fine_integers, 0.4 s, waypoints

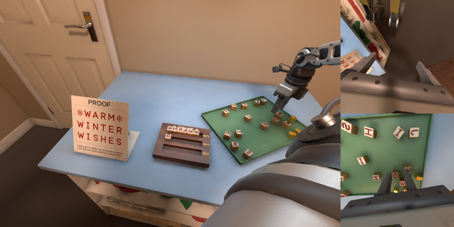R 210 -678 68, 1 1 -100, -11 -99 -1, 32. L 283 189 277, 0 0 -100, 0 100 0, 110. Base. Head -37 43. Camera 106 -51 473, 58 -44 -68, -61 -79 0
20982,-67805,6773,-31289,1673,-73,3194,28318,18910,27709,-1,-31406,29,11000,0,0,0,-6532,7506

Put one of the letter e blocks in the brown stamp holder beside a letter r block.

19717,-70859,6049,-31334,2595,34,3194,28326,18920,27703,-1,-31405,18,11000,0,0,1,-6526,7506
